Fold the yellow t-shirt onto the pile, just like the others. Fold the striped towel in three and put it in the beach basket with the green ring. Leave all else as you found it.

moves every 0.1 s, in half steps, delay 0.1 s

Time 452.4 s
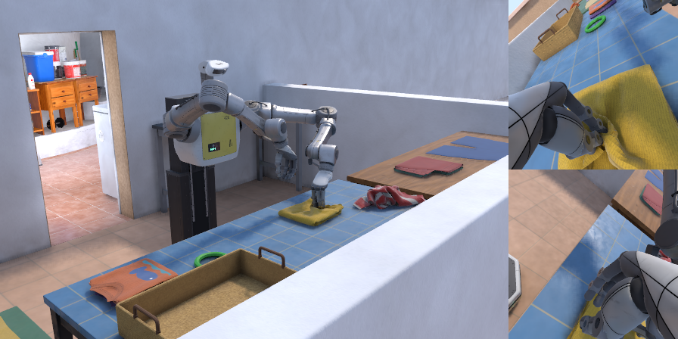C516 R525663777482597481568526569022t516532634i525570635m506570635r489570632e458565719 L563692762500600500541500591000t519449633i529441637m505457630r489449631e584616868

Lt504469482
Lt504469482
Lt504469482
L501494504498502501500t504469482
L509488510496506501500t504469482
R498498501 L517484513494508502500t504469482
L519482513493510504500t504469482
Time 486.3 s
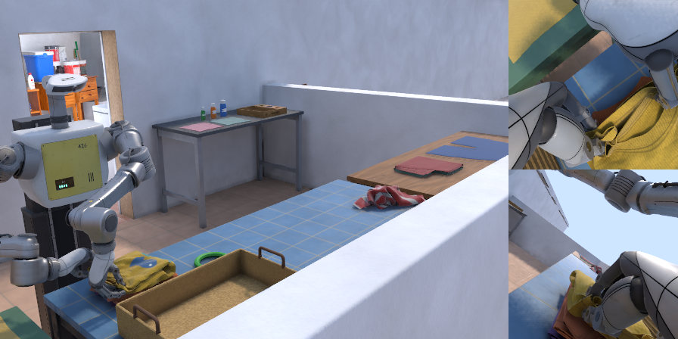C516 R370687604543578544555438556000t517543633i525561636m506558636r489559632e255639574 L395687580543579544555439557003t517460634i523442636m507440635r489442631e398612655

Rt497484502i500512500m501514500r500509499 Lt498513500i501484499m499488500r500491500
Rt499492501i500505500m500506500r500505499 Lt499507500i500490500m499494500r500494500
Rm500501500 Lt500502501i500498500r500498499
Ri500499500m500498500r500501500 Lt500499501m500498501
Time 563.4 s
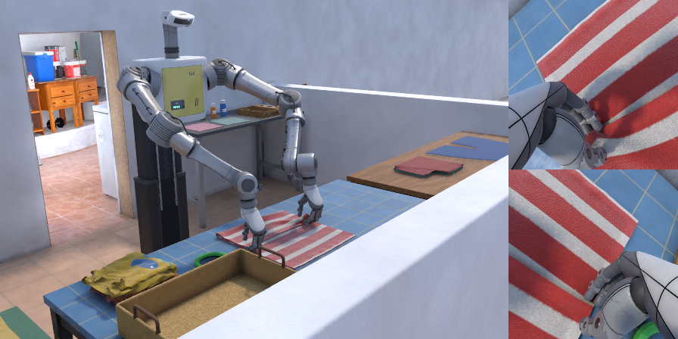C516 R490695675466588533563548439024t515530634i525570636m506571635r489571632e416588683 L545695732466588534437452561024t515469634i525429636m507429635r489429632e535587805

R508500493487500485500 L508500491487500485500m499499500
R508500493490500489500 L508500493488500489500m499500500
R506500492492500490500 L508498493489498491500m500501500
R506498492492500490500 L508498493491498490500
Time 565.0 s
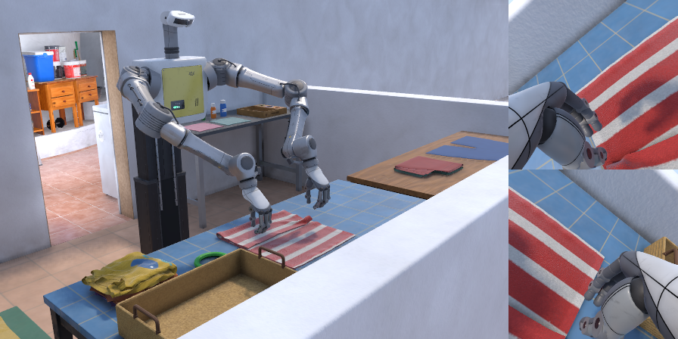C516 R499674667482597519569526433024t515530634i525570636m506571635r489571632e410576675 L554674724481596519430474567024t515469634i525429636m507429635r489429632e542575812

R510412499507500508500e516442499 L516410505507500508500
R508412499507500508500e517446501 L516410505506500506500
R510410499507500508500e516450503 L514410504506500506500
R510410499506500506500e518450505 L514412506508500506500
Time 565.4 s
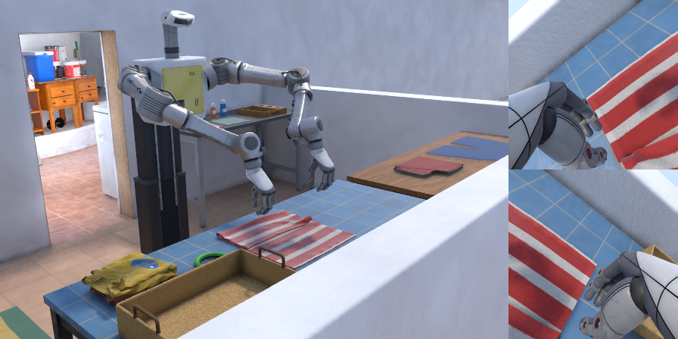C516 R501655667477594523568533434024t515530634i525570636m506571635r489571632e412562674 L557655725476594523432467566024t515469634i525429636m507429635r489429632e545562813

R506436498504500505500e514468506 L510436505506502504500
R500470500 L505470503503500503500
hold
hold
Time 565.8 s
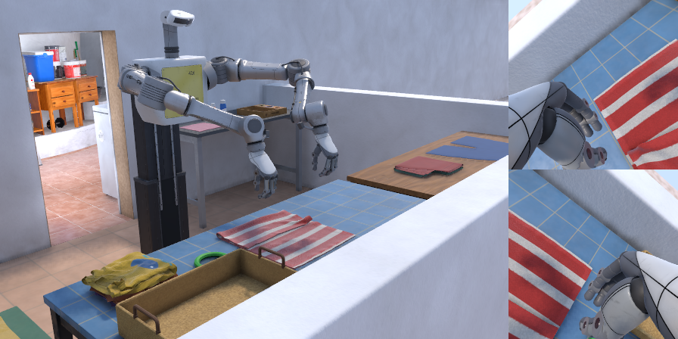C516 R502642667474593526566537435024t515530634i525570636m506571635r489571632e413554674 L560642726473593526433462564024t515469634i525429636m507429635r489429632e545554814

R498500501
hold
hold
R498498501
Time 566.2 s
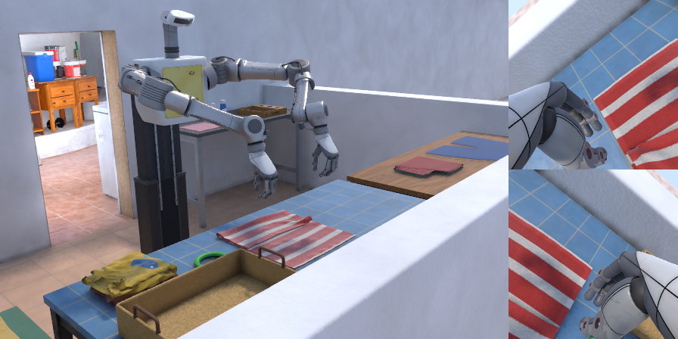C516 R502642667473593526566537435024t515530634i525570636m506571635r489571632e413555674 L560642726473592526433462564024t515469634i525429636m507429635r489429632e545554814

hold
hold
hold
R496504501e508510504 L496502501e497508490
R496514501e508520504 L496512501e496516489
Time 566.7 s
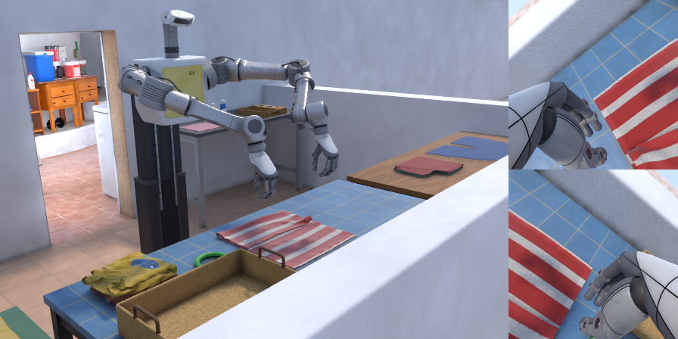C516 R503643667473593526566537435024t515530634i525570636m506571635r489571632e413555674 L560642726473592526433462564024t515469634i525429636m507429635r489429632e545554814

R497526503e508534504 L497526503e497532490
R499536503e510542505 L498538501e497544490
R498548501e510552505 L498548501e497554490
R498548501e508554504 L499548503e498554492
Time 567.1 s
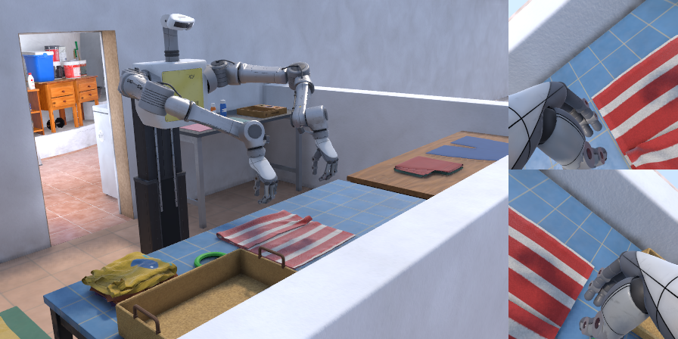C516 R502648667473593526566537435024t515530634i525570636m506571635r489571632e414560674 L560648726473593526433462564024t515469634i525429636m507429635r489429632e545559813

R499544503e508552504 L499544503e498550492
R499542503e508552504 L496542501e498550492
R497544503e508554504 L496544501e498552492
R496542501e508552504 L497542503e498550492
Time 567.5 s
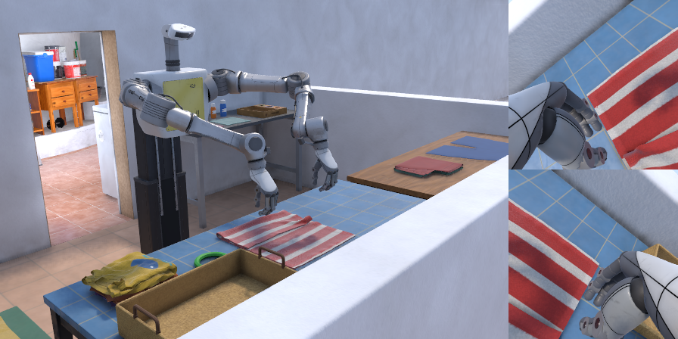C516 R503659667473593526566537435024t515530634i525570636m506571635r489571632e414570674 L560659726473593526433462564024t515469634i525429636m507429635r489429632e545569813

R498536501e508544504 L499536503e498546492
R498538501e508546504 L498538501e498546492
R497542503e508550504 L498542501e498550492
R496542501e508550504 L498542501e498550492
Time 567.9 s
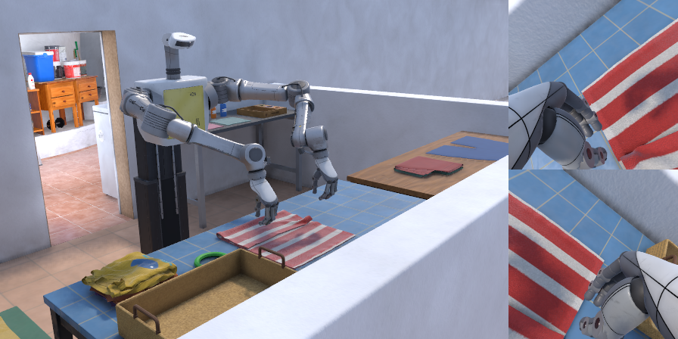C516 R503668667473593526566537435024t515530634i525570636m506571635r489571632e414580674 L560668726473593526433462564024t515469634i525429636m507429635r489429632e545578813

R498540501e508548504 L499538503e498548492
R498538501e508546504 L497536503e498546492
R499530503e508540504 L496530501e498540492
R499518503e505532503 L498520501e498532494
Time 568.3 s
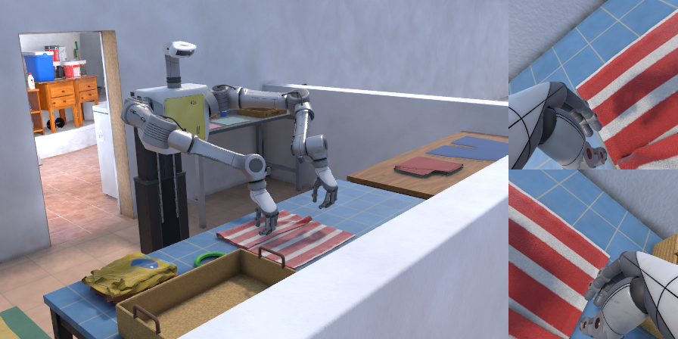C516 R503677667473593526566537435024t515530634i525570636m506571635r489571632e414589674 L560677726473592527433462564024t515469634i525429636m507429635r489429632e545588813

R496506501
R496500501
hold
hold
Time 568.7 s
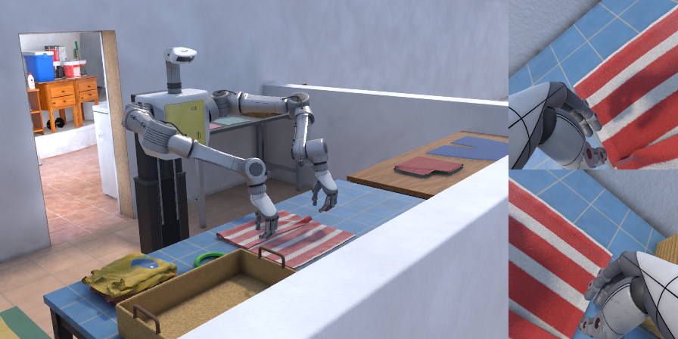C516 R503680666474593526566537435024t515530634i525570636m506571635r489571632e413592674 L560679726473593526433462564024t515469634i525429636m507429635r489429632e545591813

hold
R519504481494500494500t500498500i500502500m500502500r500502500 L517506482494500494500t500502500i500498500m500498500r500498500
R538510462488498489500t499495500i500506500m500505500r500506500 L536512463487502487500t499506500i500494500m500494500r500494500
R547514455487500485500t499492500i500509500m500508500r500509500 L547514455486502483500t499509500i500491500m500491500r500491500
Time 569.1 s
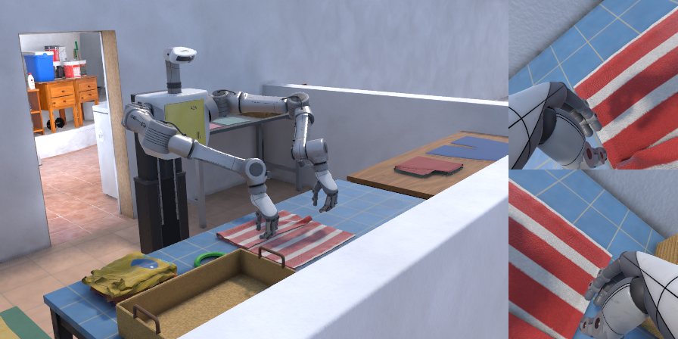C516 R504680665475594525567535435025t515530634i525571636m506571635r489571632e414593674 L561680724474593525433464565024t515469634i525429636m507429635r489429632e545592812

R549514457486500483500t499493500 L548514455484500484500
R548512455484500484500m500504500e535530524 L547512455484500484500
R547512455484500484500 L545512456484500484500
R547510457484500484500 L544512454484500482500e477534461
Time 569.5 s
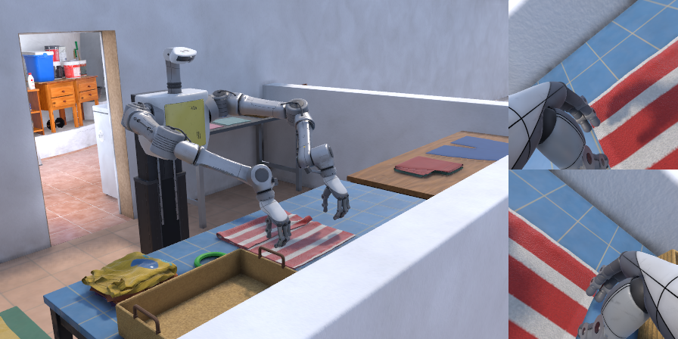C516 R515684655484598515570522432041t514522634i525579636m506579635r489580632e420599678 L572683714485598515430478568041t514478634i525420636m507420635r489420632e543598807

R547512455484500482500 L546514454484500482500e473538456
R548512455484500482500 L547514455484500482500e471544455
R543512459484500484500 L543514459484500484500e466546454
R526506477 L526506475
